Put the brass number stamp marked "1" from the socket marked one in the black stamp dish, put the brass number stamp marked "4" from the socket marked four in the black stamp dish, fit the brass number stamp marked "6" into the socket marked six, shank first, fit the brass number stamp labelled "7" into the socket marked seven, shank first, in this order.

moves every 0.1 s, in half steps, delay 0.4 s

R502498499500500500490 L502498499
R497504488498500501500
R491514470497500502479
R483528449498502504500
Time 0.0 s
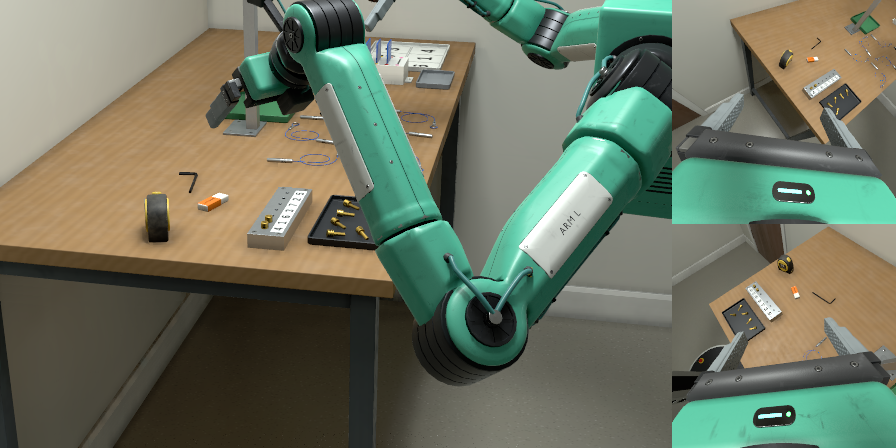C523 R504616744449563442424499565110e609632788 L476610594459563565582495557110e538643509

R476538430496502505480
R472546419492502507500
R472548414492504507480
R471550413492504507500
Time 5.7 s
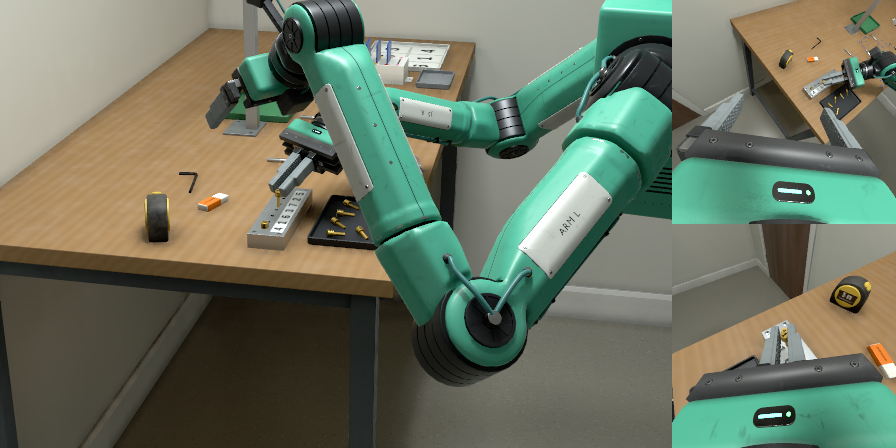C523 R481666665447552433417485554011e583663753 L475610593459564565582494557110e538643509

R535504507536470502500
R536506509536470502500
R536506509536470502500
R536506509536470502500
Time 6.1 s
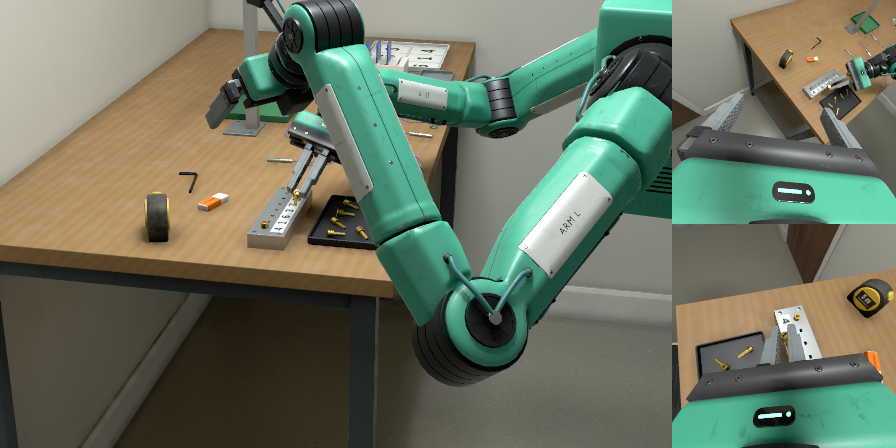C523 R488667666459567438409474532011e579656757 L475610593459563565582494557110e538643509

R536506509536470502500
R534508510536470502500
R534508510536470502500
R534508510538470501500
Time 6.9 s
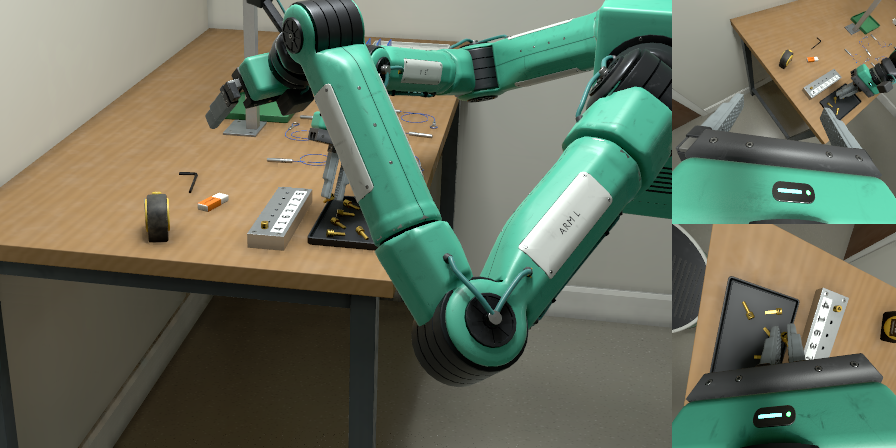C523 R502671670479592468409470472011e569640759 L475610593459563565582494557110e538643509

R531508512536472502500
R528510511533474501500
R524512509529476501500
R518518506517484501500
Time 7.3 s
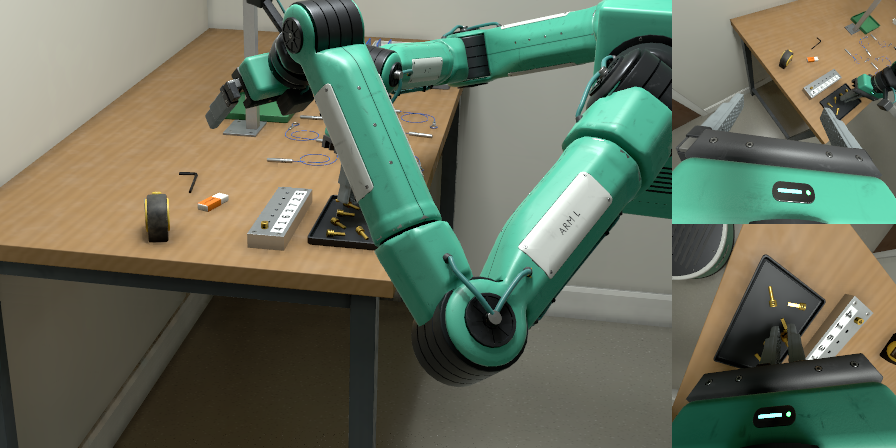C523 R509673672483598490418481445011e564633757 L475610593459564565582494557110e538643509

R511522503507492500500
R505514501
R501504502502500499500
hold
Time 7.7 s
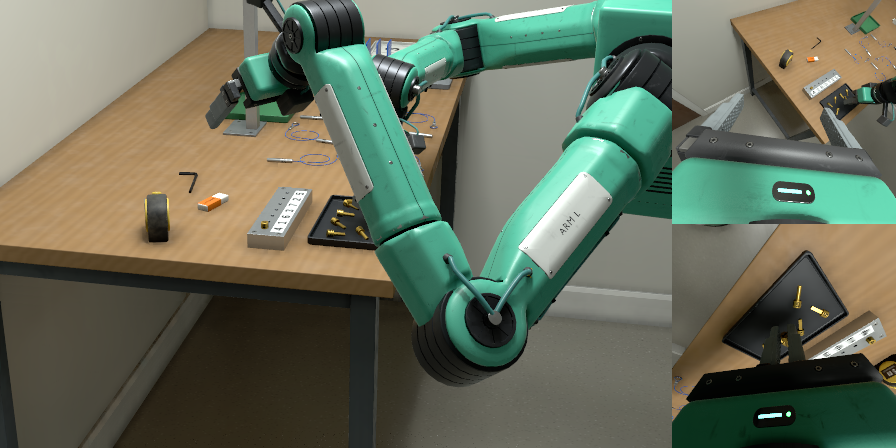C523 R514675674482598511432496427011e560628754 L475610593459563565582494557110e538643509

R503498501
hold
hold
R504506502
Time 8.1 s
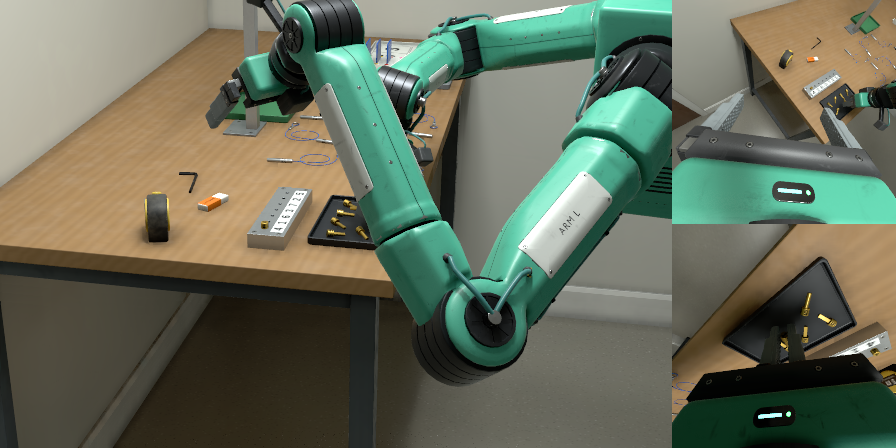C523 R515679675482597514434499425011e559628753 L475610593459564565582494557110e538643509

R504516502
R502520503499500503500
R502518503499500503510
R504510502500500500507
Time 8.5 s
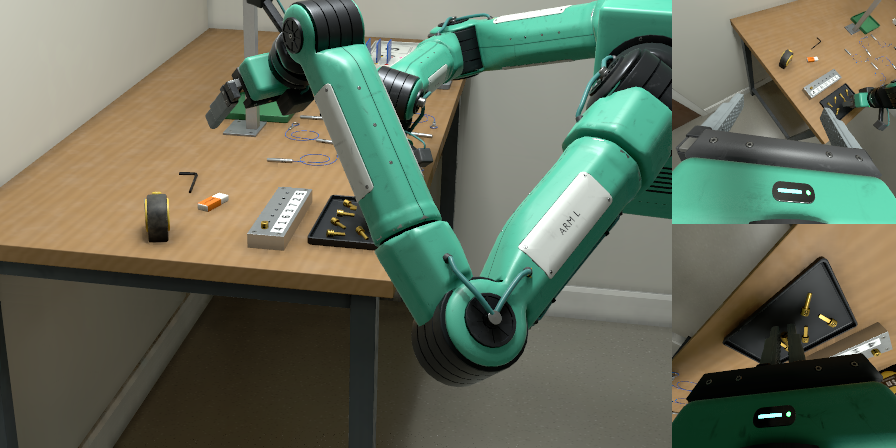C523 R515679675482597514434499425011e559628753 L475610593459563565582494557110e538643509

hold
hold
hold
hold
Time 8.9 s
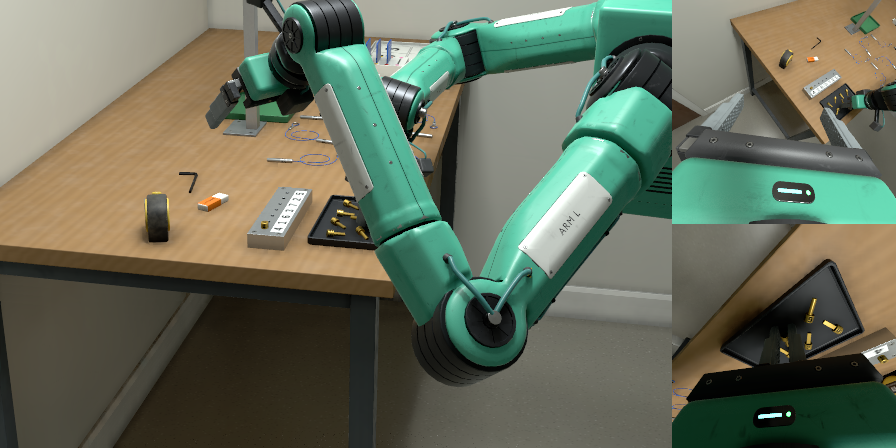C523 R516683675482597514434498425021e560630753 L475610593459564565582494557110e538643509

R501478502
R500458500497502499500
R493456497488508500500
R486466492479516501503
R479478489471524499500
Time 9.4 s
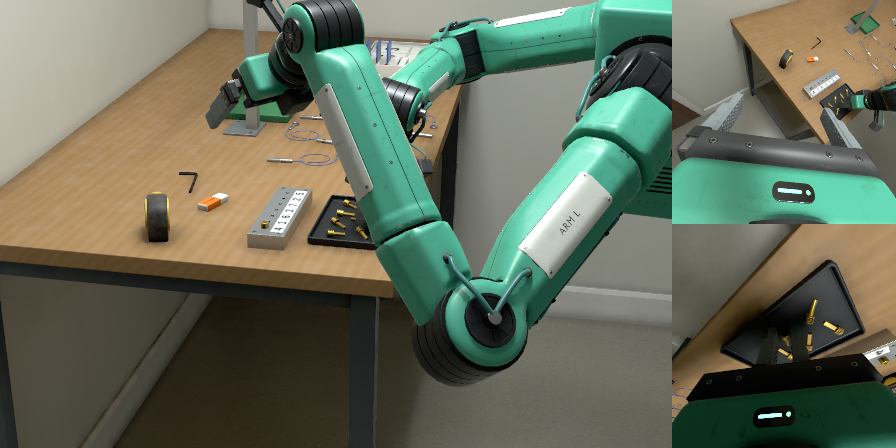C523 R516683675482597514434499425018e561630753 L475610593459563565582494557110e538643509

R476484487468528498500e516530507
R473488486467528499500
R473490486464528498504
R470490485464530498500
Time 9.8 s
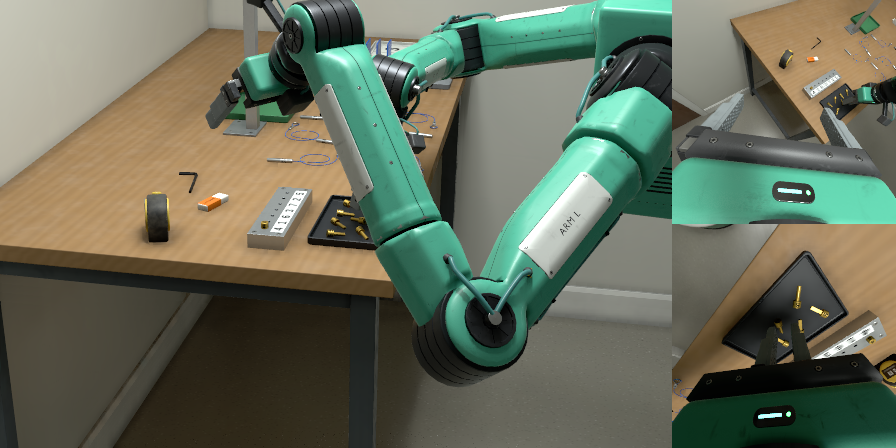C523 R513675674483598505428491431021e561628755 L475610593459563565582494557110e538643509

R472490484465530500500
R472490484465530500500
R471490487464530498503
R469490488462530499500
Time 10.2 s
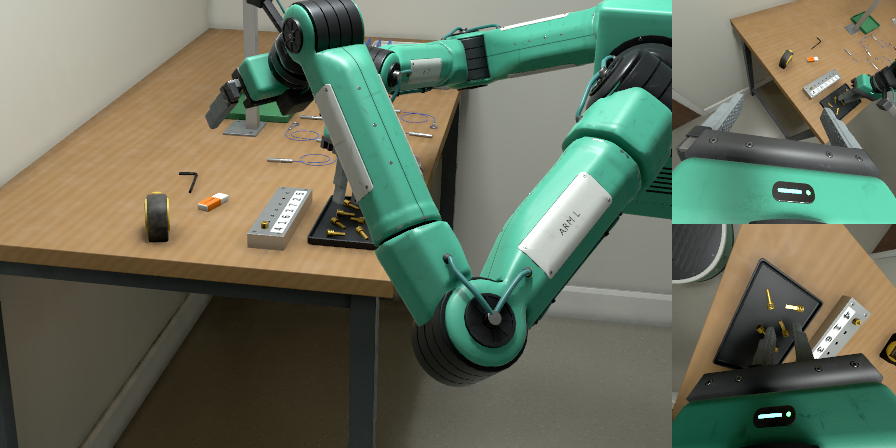C523 R507672670483597483415477453025e565635756 L475610593459563565582494557110e538643509

R469490488463530501500
R468490486465530500500
R468490486464530498500
R468490486464528498500
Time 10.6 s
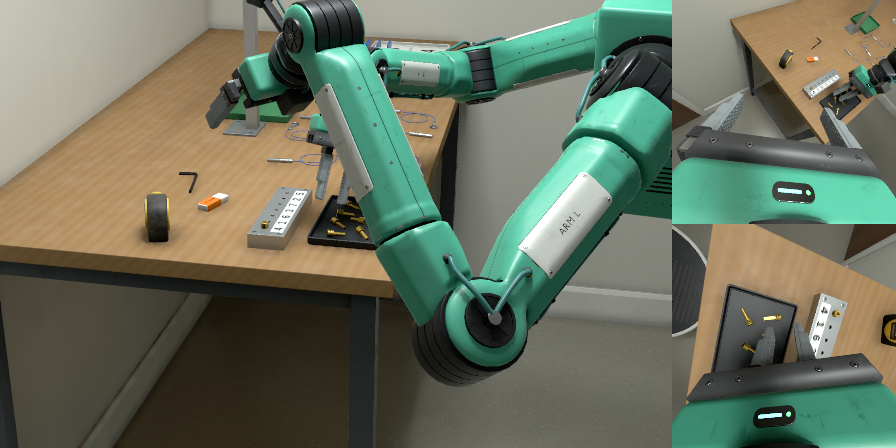C523 R500671667478590462407470481028e569641757 L475610593459563565582494557110e538643509

R468492489465530500500
R468492489465530500500
R468492489464530498500
R467492492464530498500
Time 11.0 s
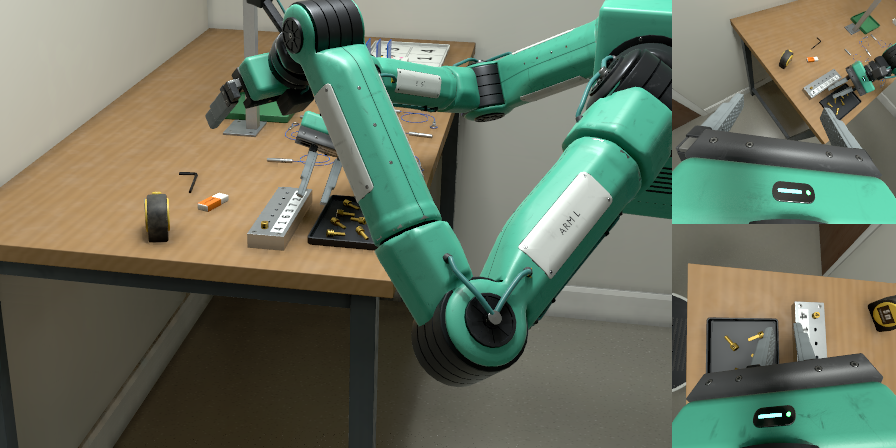C523 R491669663467576444406470515028e574651756 L475610593459563565582494557110e538643509

R467494492465530500500
R469494491463530501500
R470494493465530500500
R471498494467528499500
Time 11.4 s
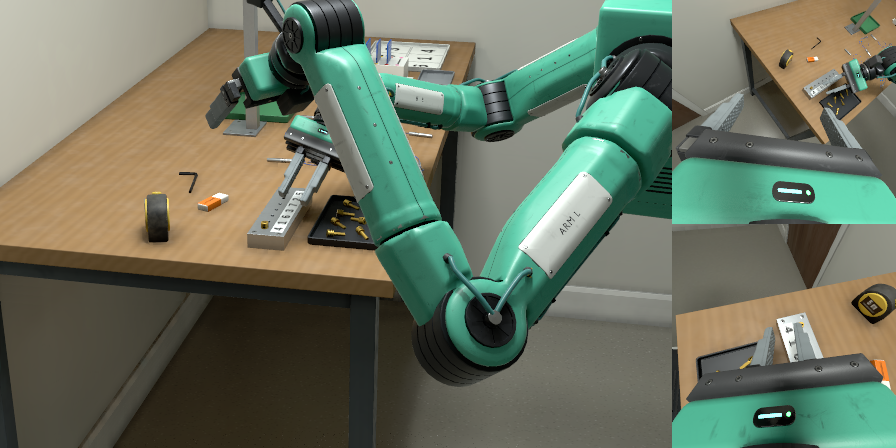C523 R485667661456562435411478539028e577658753 L475610593459563565582494557110e538643509

R474502495472524500500
R485512498482516501500
R495518499491508501500
hold
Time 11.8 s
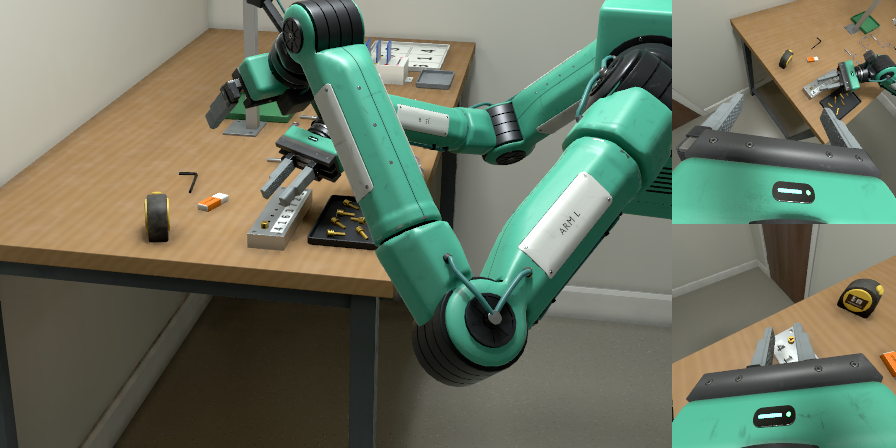C523 R477666659441545433422492562028e582667748 L475610593459563565582494557110e538643509

R501502502
R503500501500500500500
hold
hold
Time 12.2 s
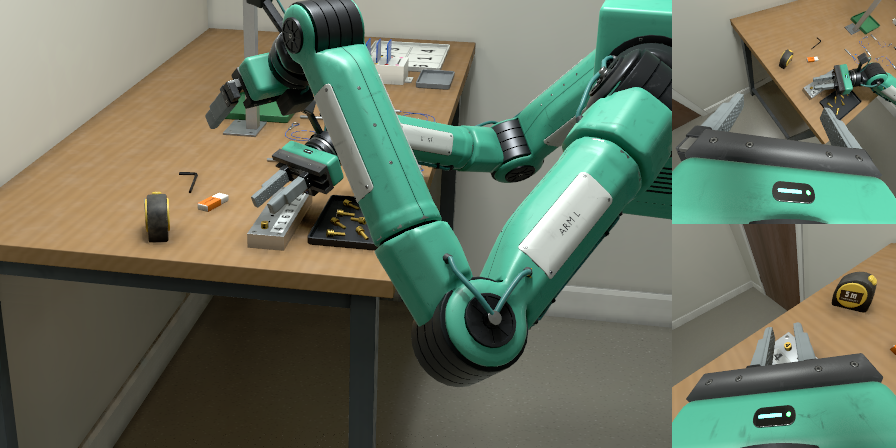C523 R474670658435537434429500570028e586674742 L475610593459563565582494557110e538643509

hold
R504510502
R502524503
R501528502
R503522501
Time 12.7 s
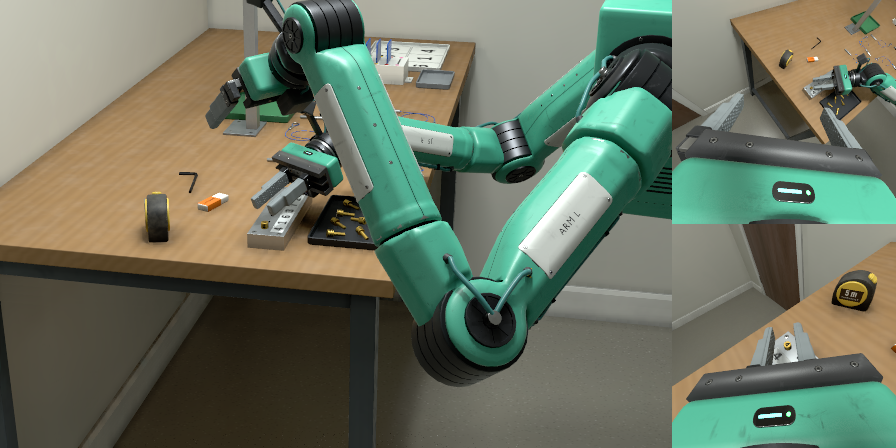C523 R474670658435537434429500570028e586674742 L475610593459563565582494557110e538643509

R503512501
hold
hold
R503498501500500500472
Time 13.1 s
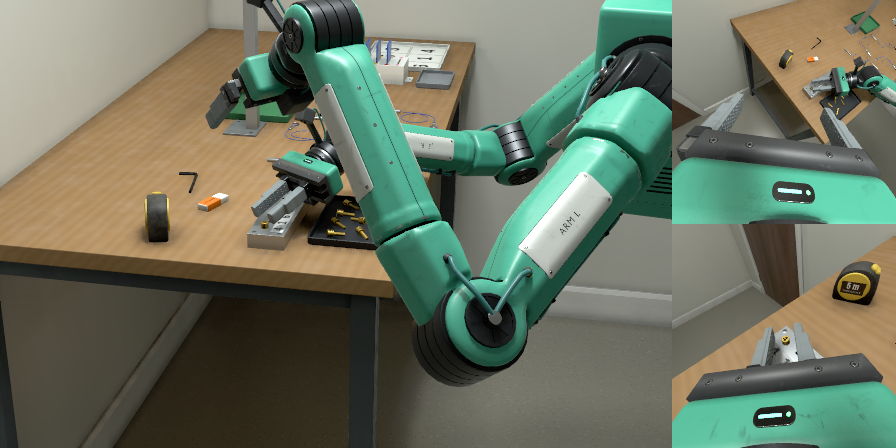C523 R474674659435537434429500570028e587675742 L475610593459564565582494557110e538643509

hold
hold
hold
hold
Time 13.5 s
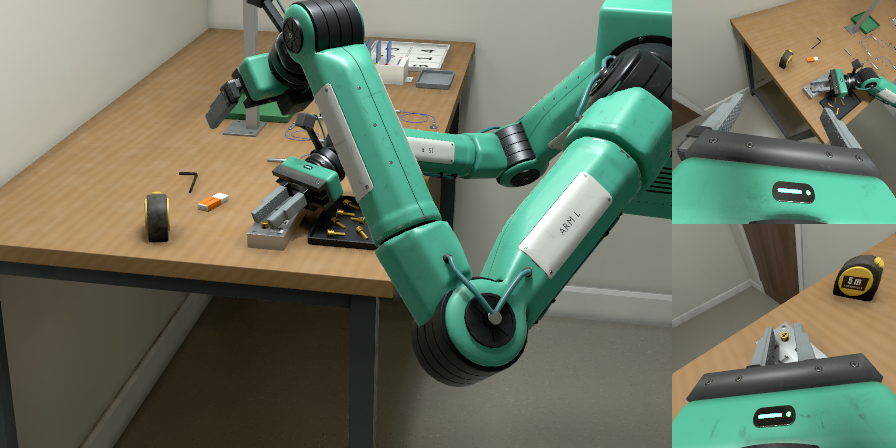C523 R474676659435537434429500570027e587676741 L475610593459563565582494557110e538643509

hold
R503478501
R503458501
R504452502
R507454503504498500500
R513468506512492500500
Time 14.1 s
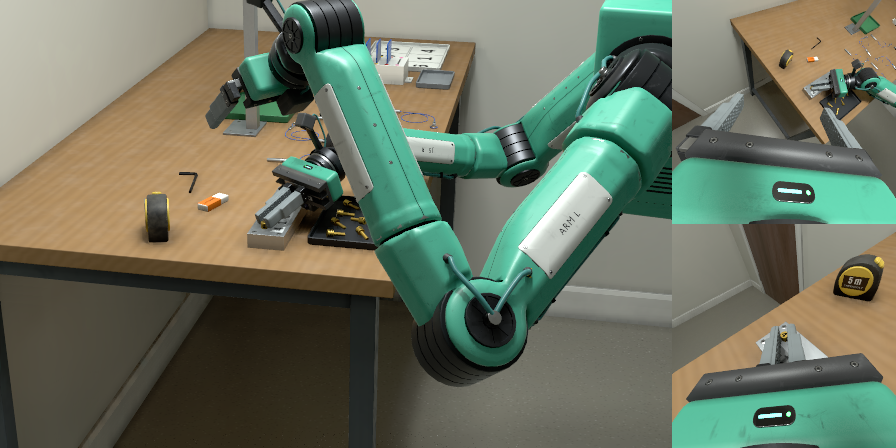C523 R474676659435537434429500570011e587676741 L475610593459563565582494557110e538643509

R521482508519486500500
R530494510528480500500
R534502514536474497500
R536504518538472498500
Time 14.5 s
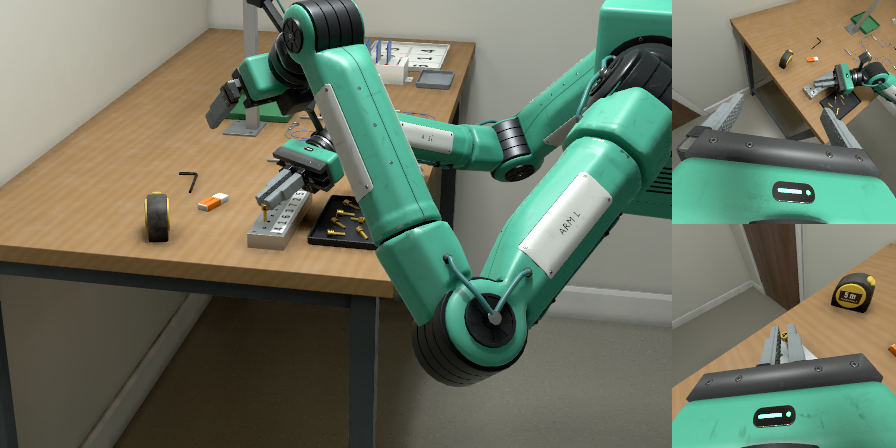C523 R474667659435539434429499570011e585673743 L475610593459563565582494557110e538643509

R539504518538472498500
R538504517538474498500
R537504519538476498500
R538504521537476496500
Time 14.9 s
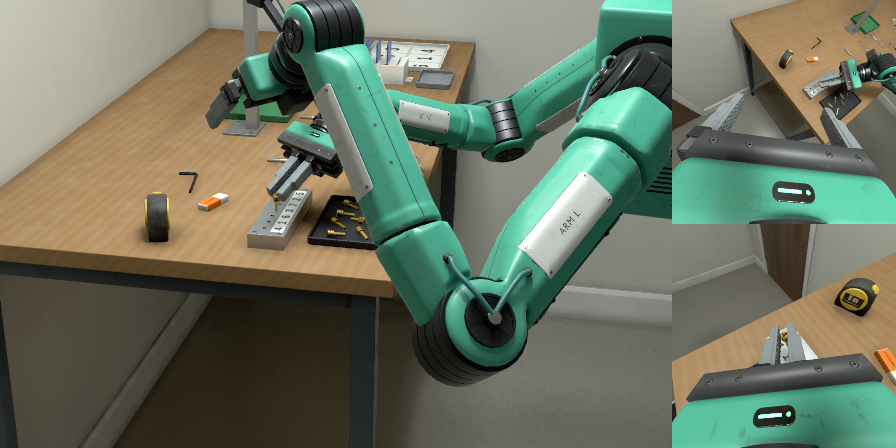C523 R480666661445552435420487558011e581665750 L475610593459563565582494557110e538643509

R538506521536478494500
R538506521537480492500
R540506523537482492500
R540506523536484490500
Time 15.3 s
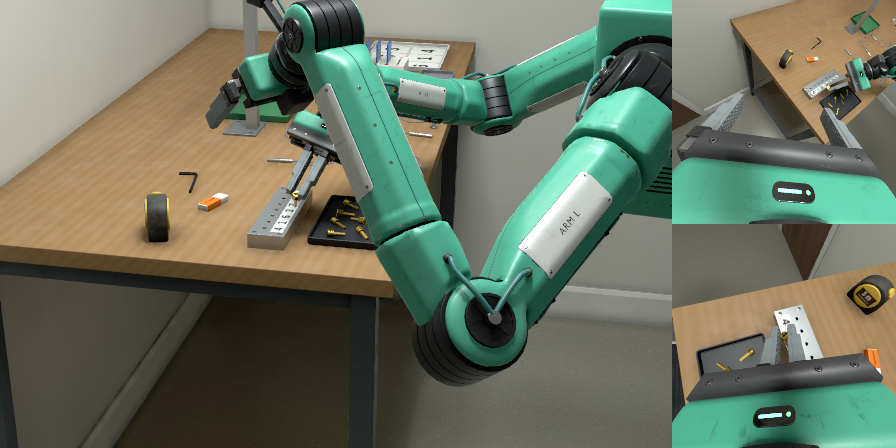C523 R489667666459573445409473532011e576652757 L475610593459563565582494557110e538643509

R541508525535488488500
R541508525535490488500
R542508526537492487500
R542508526534496487500e478478487
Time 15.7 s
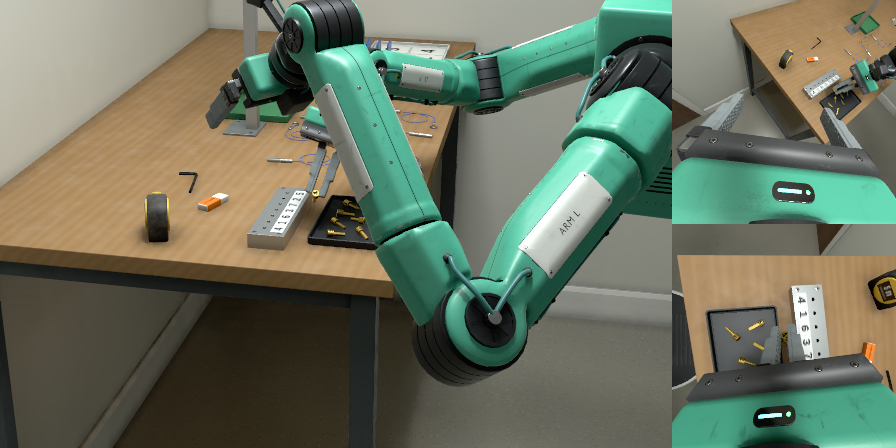C523 R496669670469586460405472513011e572646758 L475610593459563565582494557110e538643509

R543508525535498484500
R543510525535500484500e476472487
R542510526533500485500e473448493
R541510525531500486500e474440495
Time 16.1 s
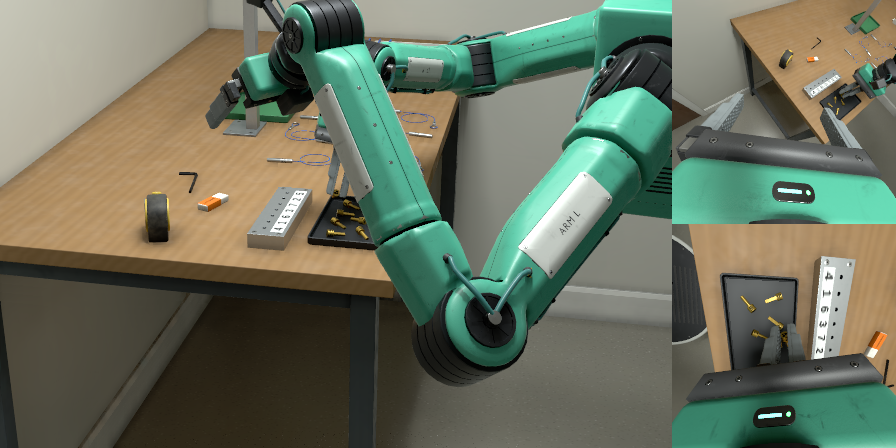C523 R504671675480596482402479498011e568638758 L475610593459563565582494557110e538643509

R534510522527500486500e476448491
R523518514518500491500e481458493
R512522509509500495500e489470497
R505514504e495484499
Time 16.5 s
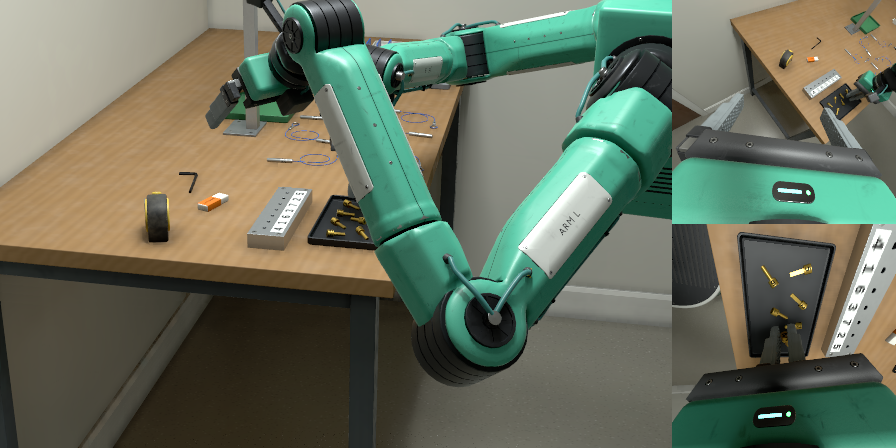C523 R514674682492599510400493494011e562627756 L475610593459563565582494557110e538643509

R503504501
hold
hold
hold
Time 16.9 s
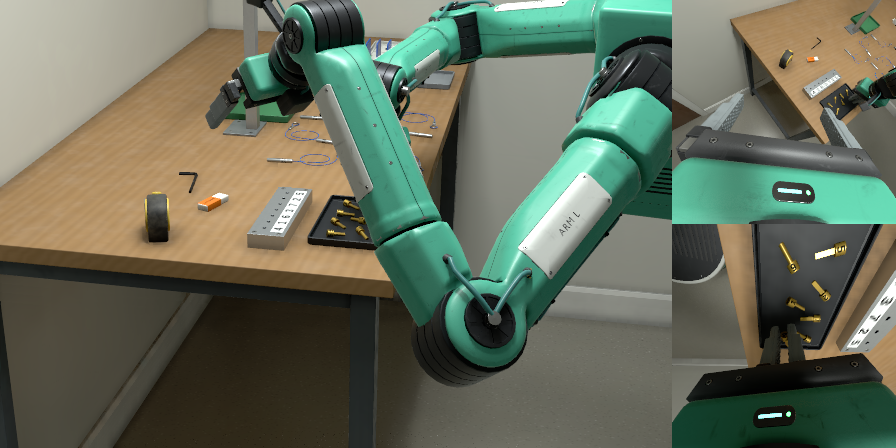C523 R518678684498597522400500493011e559621755 L475610593459563565582494557110e538643509

R504508502
R505518504501502502500
R503522505
R502520503498500501510
R503512501498500501507
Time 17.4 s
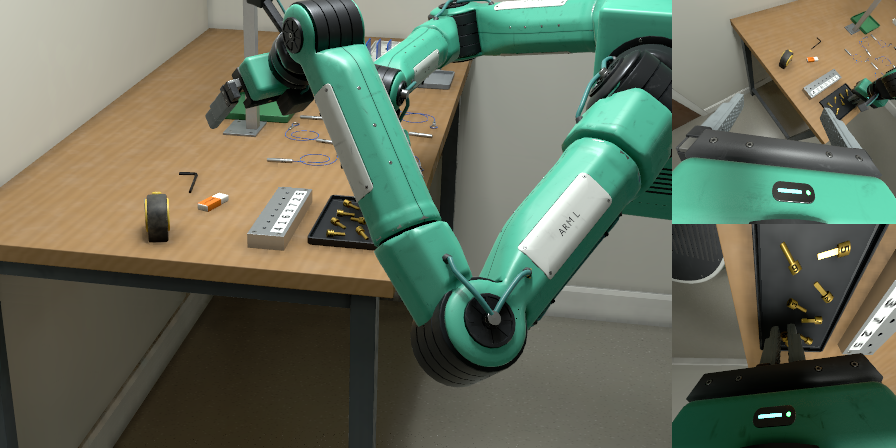C523 R518678684498598522400500493011e559621755 L475610593459563565582494557110e538643509

hold
R503498501
hold
hold
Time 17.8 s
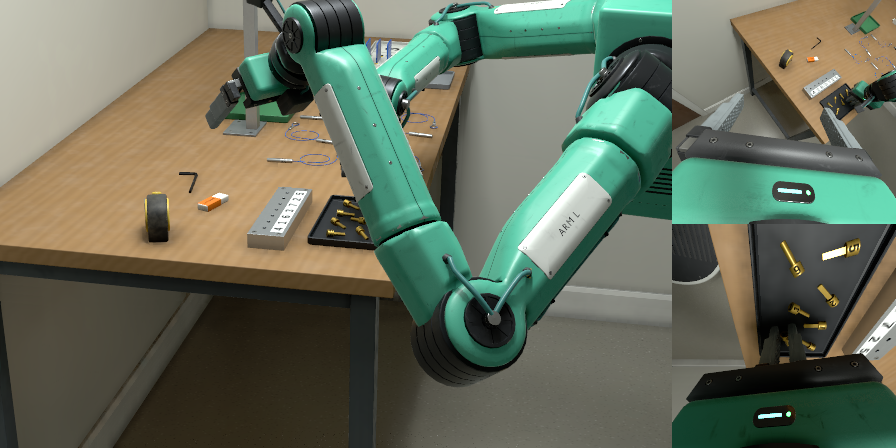C523 R518683685498598522400499494021e560623756 L475610593459564565582494557110e538643509

R501478502 L508506509491502501493
R501458502498500501500 L514516520482502501481
R501454506490502503500 L520522530472504500500
R503462512480506505503 L524528537463506501487
R502470515471508506500 L527532540459506501500
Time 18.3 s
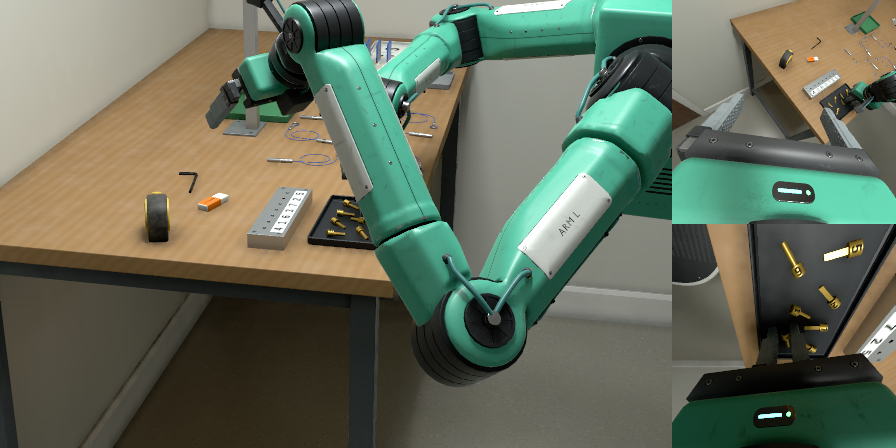C523 R518683685498598522400499494018e560623756 L475610593459563565582494557110e538643509

R500476516467510508500 L528534542459506501487e452470536
R500478516466510509500 L528532542461506500500e452458533
R501478518465510507503 L528534539459506501486e452448533
R501480518463510508500 L528532539459506501500e450448542
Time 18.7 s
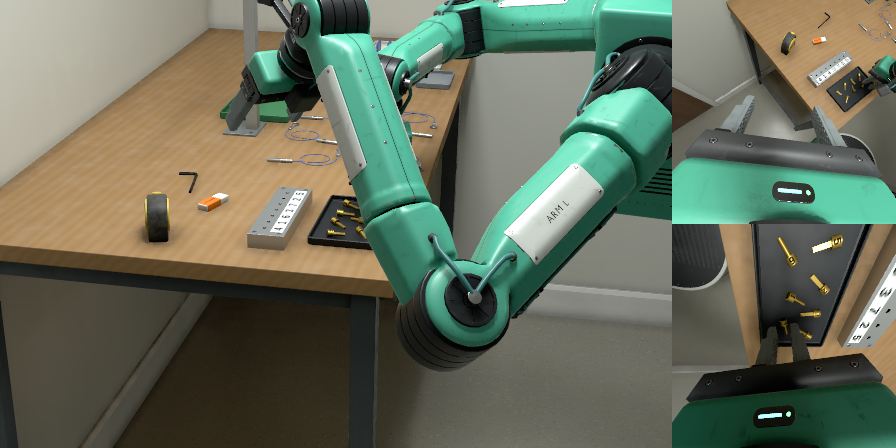C523 R518674686495599512400496497021e566621763 L480616600461577550584509553078e530636513

R501480518463512508500 L528532542462506499487e450452549
R500480519466512509500 L529534543464504498500e451456558
R500478519466510509503 L530538545465504496487e451456562
R499478517463510508500 L532540549471502494500e456458566
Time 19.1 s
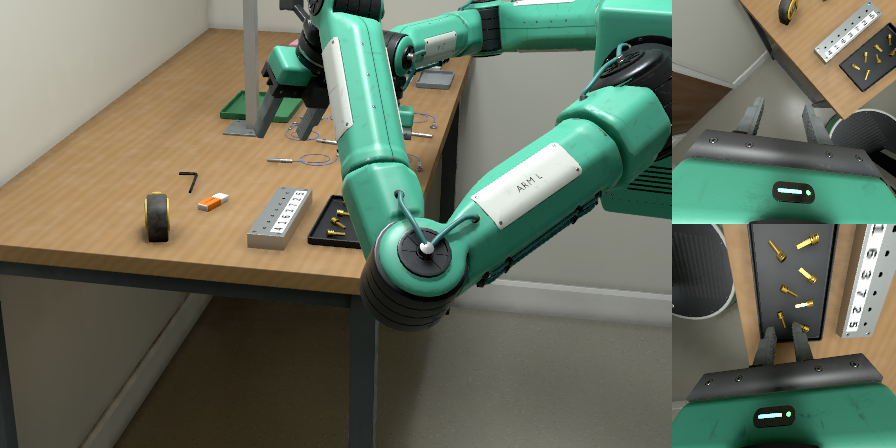C523 R518670689490599490401491505024e575623771 L484623608461588529586523546051e522628518

R499480517463510508500 L533542550474500492494e460460569
R501480518464510510500 L533544550478500490500e465462566
R501478518466510509500 L534548552481498488500e469464568
R500478519465510507500 L537550557487496487500e472466570
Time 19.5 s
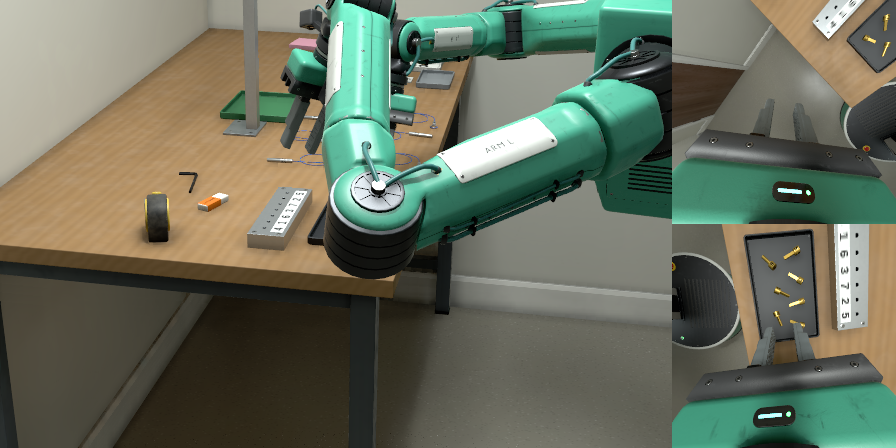C523 R518666693482592465402487516027e589627780 L490631617463593505588533534025e512618530

R498478520463512508500 L540556562492494484500e476460573
R500480519464512510500 L542560566498490480500e480462568
R500480519466510509500 L541562568504488479500
R498480520465510507500 L542568570509486476500e488490561
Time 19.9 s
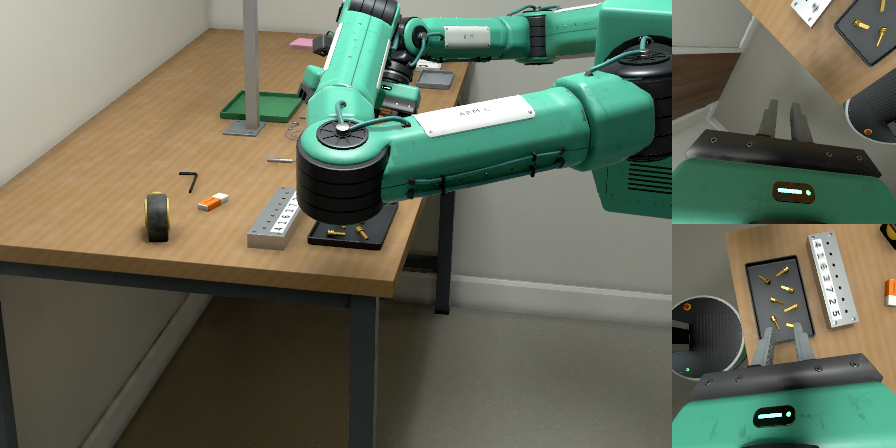C523 R517661697472576441405487529027e606632787 L498643630471595486590532529019e502607549

R498480520463510508500e527514498 L544574569511484475500e491504559
R499478522464510510500e543528497 L539564565510484478500
R499480522464512510500 L536564560509488480500
R501480521464512510500 L524550539506492487500
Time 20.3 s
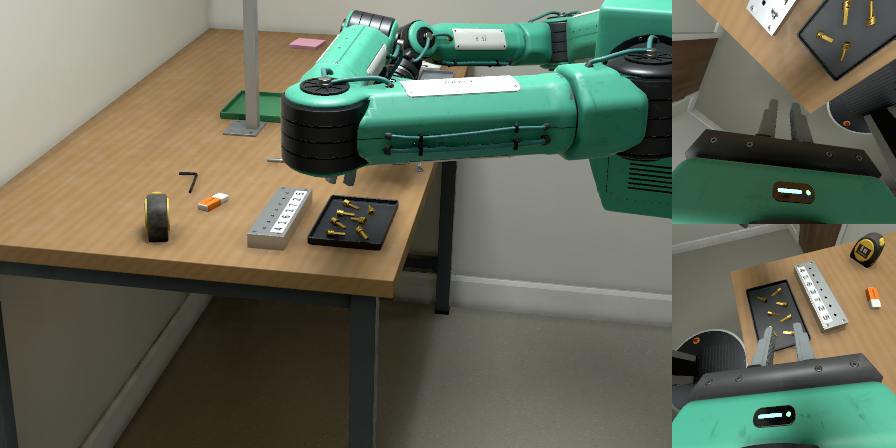C523 R517656702462556426409491540027e619636789 L507657645487598483592519536019e499603564

R501480521465510507500 L513540518503496493500
R500480519467510508500 L505520504
R499482517469510507500
R499486514475506506500
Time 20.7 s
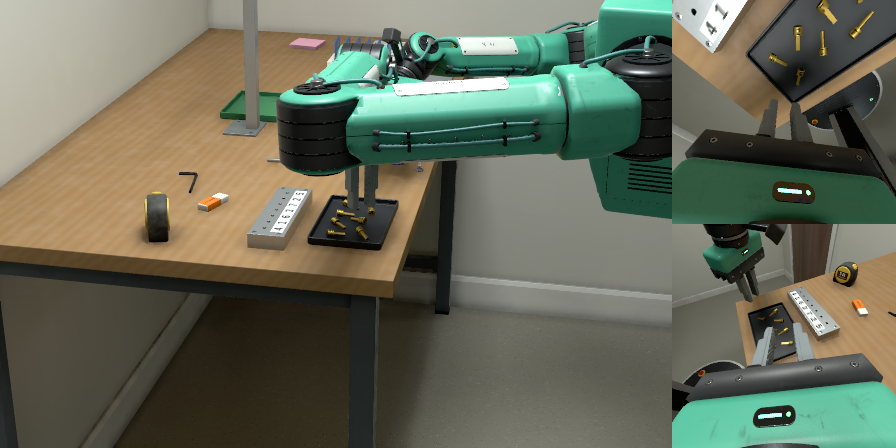C523 R516653706454534418412496548027e626640788 L514670657502599488589504545019e498609572

R502490511483504506500
R500494504
R501496497497502499500
hold
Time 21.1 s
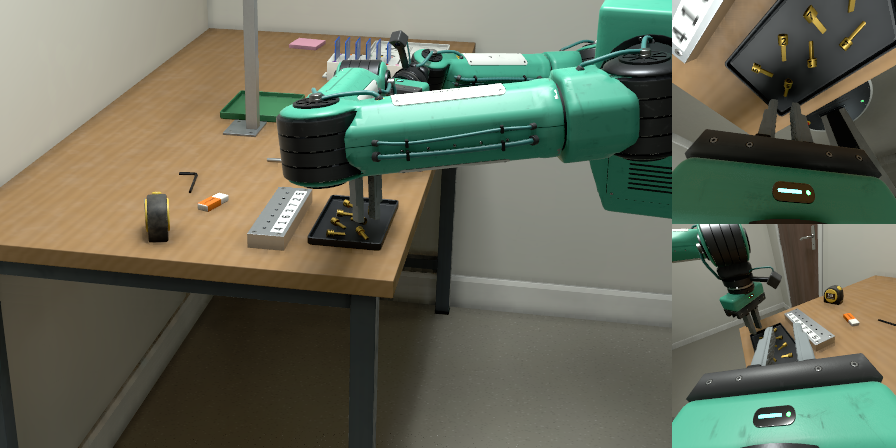C523 R516649711446511416416504554027e634648785 L516676660506599489588500547019e498613574

R502498496500500500500
hold
hold
hold
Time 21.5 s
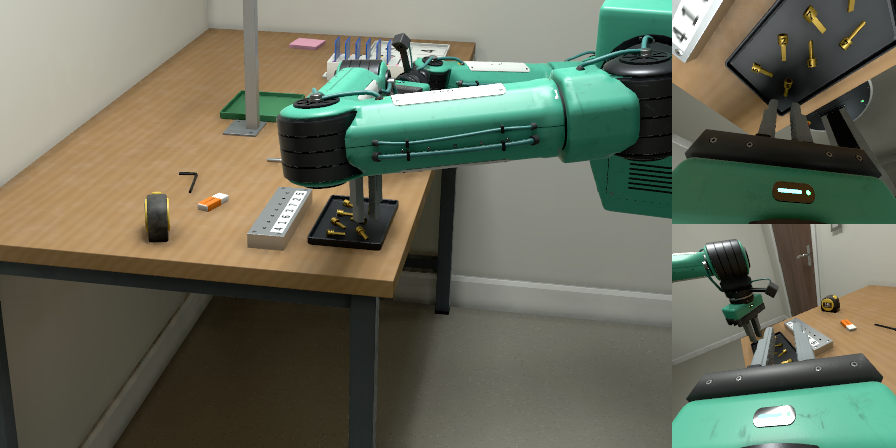C523 R516648713444503417417507556027e636652783 L516676660505599489588500547019e498613574

R500498493 L502498496
hold
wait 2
L500510500
L499524503
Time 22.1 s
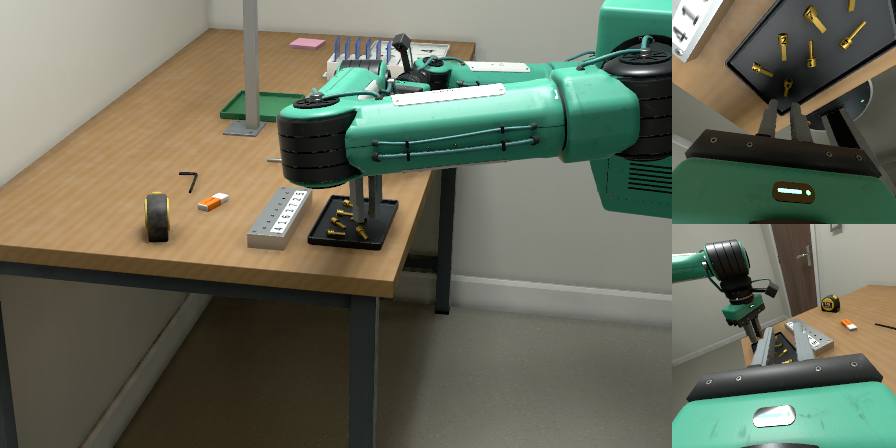C523 R516648713444503417417507556027e635652783 L516676660505599489588500547019e498613574

L501528502
L501524502502500499500
L501518502
L502516499
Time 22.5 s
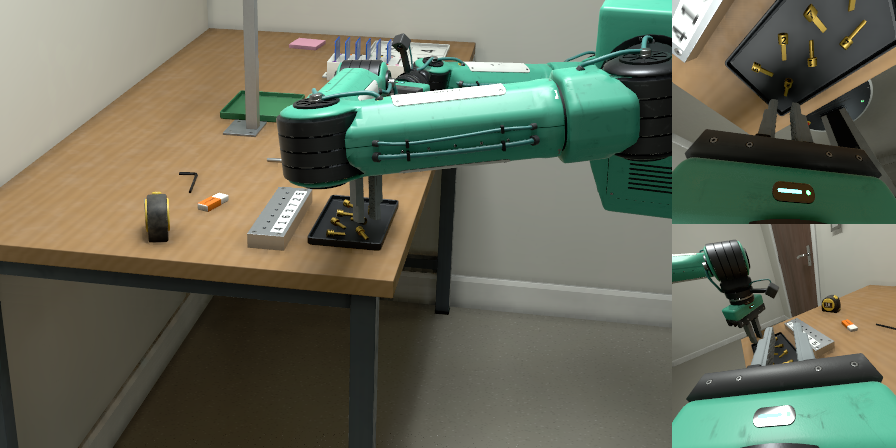C523 R516648712444503417417507556027e635652783 L516677660505599489588500547019e498614575

L501510497
hold
hold
L502498499500500500481
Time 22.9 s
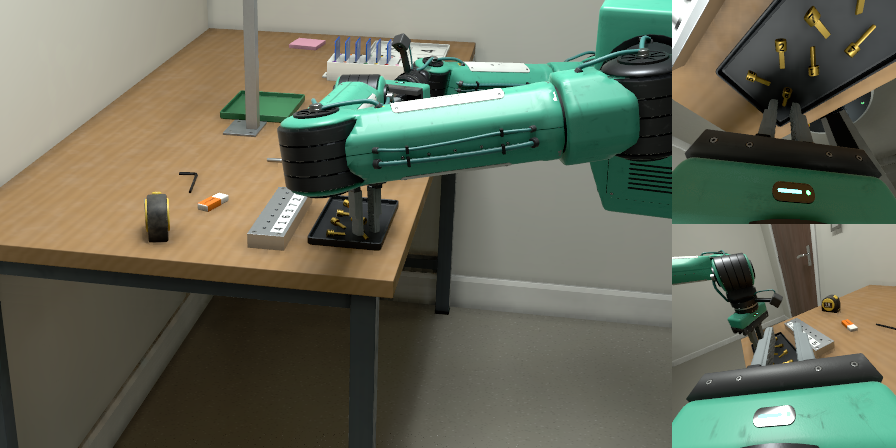C523 R516648712444503417417507556027e635652783 L516682661506599489588500547019e499617575

hold
hold
hold
hold
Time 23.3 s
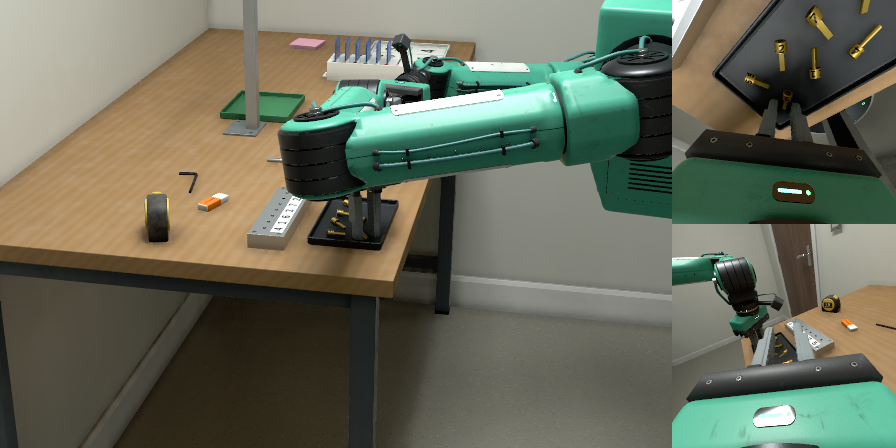C523 R516648712444503417417507556027e635652783 L516683661506599489588500547019e499617575

hold
L501478497
L500458500503502501500
L500452512510508501500
L499458526519516500500
L495464538526522501500
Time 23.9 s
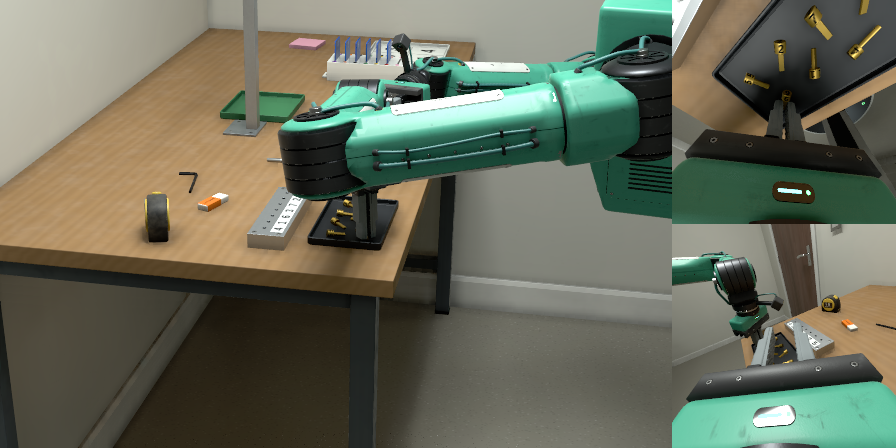C523 R516648712444503417417507556027e635652783 L516683661506599489588500547005e499617575

L494468544531524500500
L495472545533526501500
L494474548534528503500
L495476550534528503500
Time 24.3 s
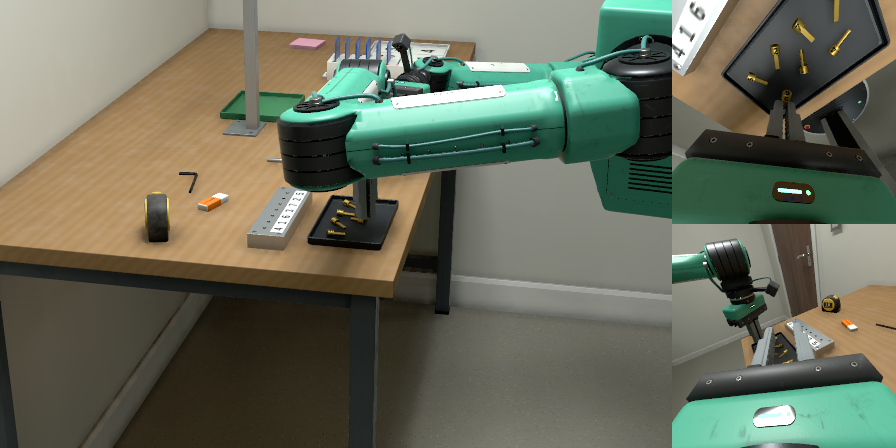C523 R516648712444503417417507556027e635652783 L516675664505600496591497541005e498613574

L497476549533528501500
L496478547535528500500
L496478547535528500500
L497480546533528501500
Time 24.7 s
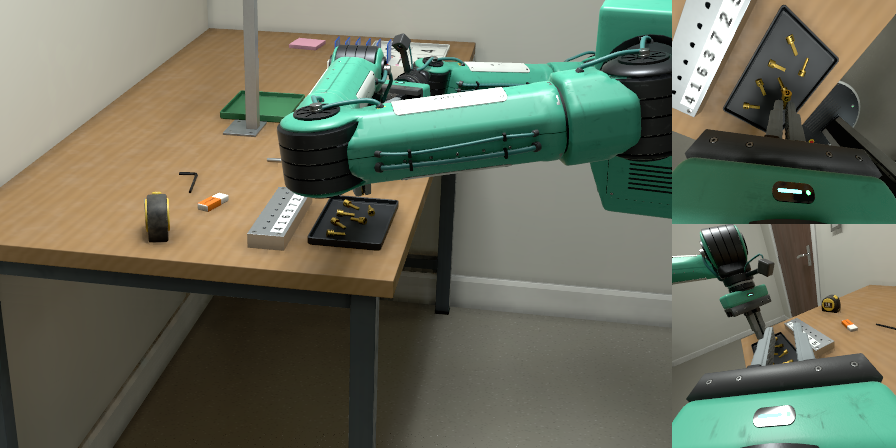C523 R516648712444503417417507556027e635652783 L514668674506598519597490521005e499615572

L497480546534528503500
L498482548535528500500
L497482546533528501500
L498482543532526502500
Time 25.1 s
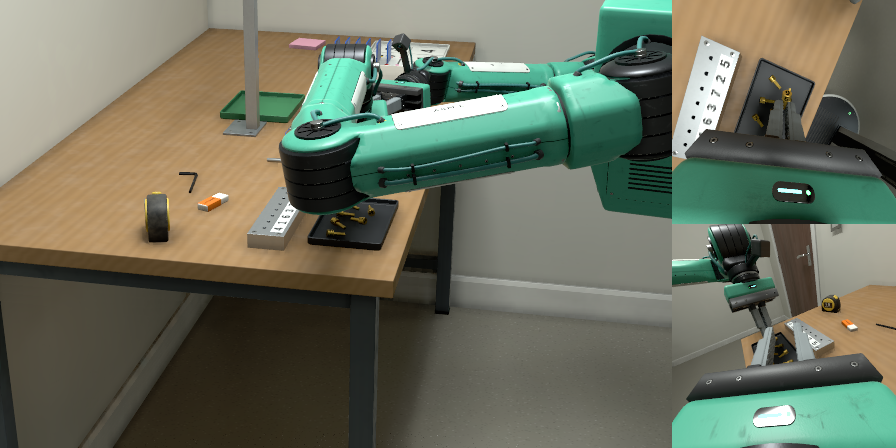C523 R516648712444503417417507556027e635652783 L513664686512590541599488497005e499620570

L499484538531524500500
L500486528523518500500
L500490519517512501500
L502494511510506501500
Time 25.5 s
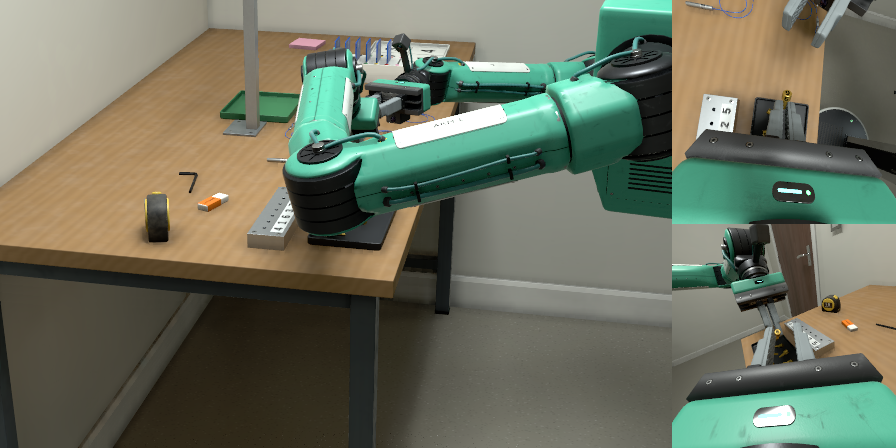C523 R516648712444503417417507556027e635652783 L512660696522578559596493473005e501627571

hold
hold
hold
R496506486498500501500
